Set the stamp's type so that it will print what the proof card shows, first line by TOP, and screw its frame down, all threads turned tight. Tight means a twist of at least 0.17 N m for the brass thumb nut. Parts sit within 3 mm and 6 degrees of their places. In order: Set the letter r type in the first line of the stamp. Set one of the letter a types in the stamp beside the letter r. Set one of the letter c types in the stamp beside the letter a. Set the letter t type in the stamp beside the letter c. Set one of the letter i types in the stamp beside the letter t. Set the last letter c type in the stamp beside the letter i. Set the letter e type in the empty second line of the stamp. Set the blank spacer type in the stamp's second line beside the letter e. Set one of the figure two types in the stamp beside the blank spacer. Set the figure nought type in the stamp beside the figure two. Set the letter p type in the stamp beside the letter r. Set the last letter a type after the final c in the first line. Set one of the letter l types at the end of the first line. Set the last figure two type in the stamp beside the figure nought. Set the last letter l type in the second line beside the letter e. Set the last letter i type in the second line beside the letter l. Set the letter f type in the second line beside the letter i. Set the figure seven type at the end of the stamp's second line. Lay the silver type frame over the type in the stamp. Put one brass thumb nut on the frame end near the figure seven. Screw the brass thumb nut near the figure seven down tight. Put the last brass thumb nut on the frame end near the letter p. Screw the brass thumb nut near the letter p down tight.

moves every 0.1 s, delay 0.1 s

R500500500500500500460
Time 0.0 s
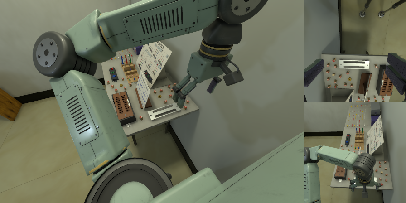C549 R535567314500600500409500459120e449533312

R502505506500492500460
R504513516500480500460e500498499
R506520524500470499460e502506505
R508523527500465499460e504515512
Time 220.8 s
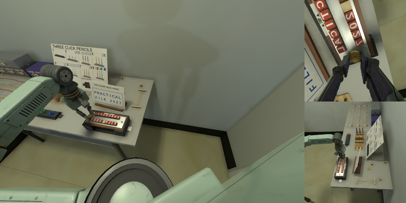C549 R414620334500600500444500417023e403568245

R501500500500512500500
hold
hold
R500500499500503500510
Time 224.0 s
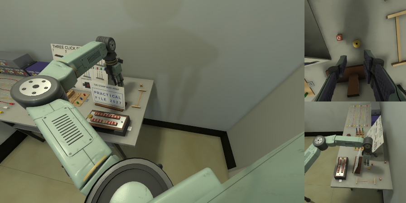C549 R444618391500600499590500457036e425557303

R504514501
R502505500
hold
hold
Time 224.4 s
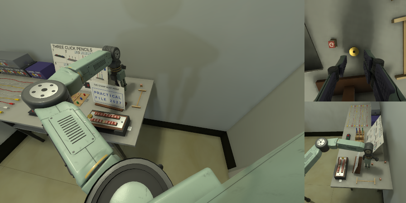C549 R446627392500600500591500459036e425561304

R499508500500498500500
R498517501500497500500
R498520501500497500500
R499517501
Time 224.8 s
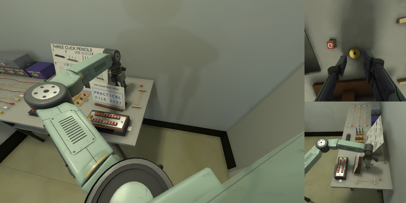C549 R446631392500600500592500462036e425562305

R500510500
hold
hold
R500500500500500500464
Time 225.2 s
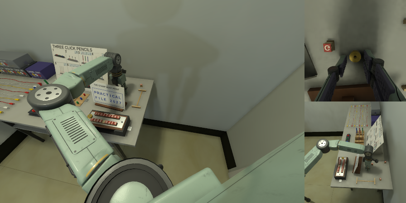C549 R446635393500600500593500463036e425565305

R500500500
hold
hold
hold
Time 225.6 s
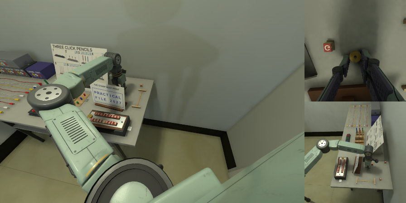C549 R446635393500600500593500463024e425565305

hold
hold
hold
hold
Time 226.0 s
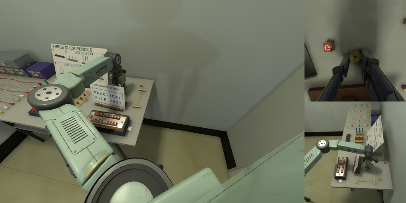C549 R446635393500600500593500463023e425565305

hold
R501489500
R504478498500498500500
R515470492500493500500
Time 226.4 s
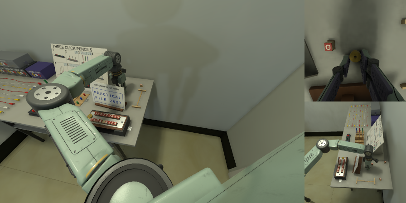C549 R446632392500600500593500463023e425564305

R527468486500488500500
R535464481500483500500
R537461477499480500500
R534465476499481500500
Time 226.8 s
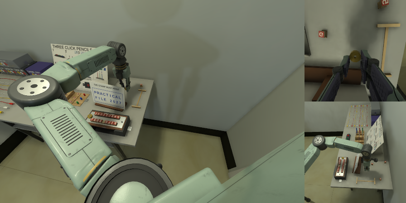C549 R458618386500600501598501482023e425555302

R529470477499482499500e500484491
R522477475499480499500e495494490
R518480471499476499500e491500488
R512485468500472500500e488501484
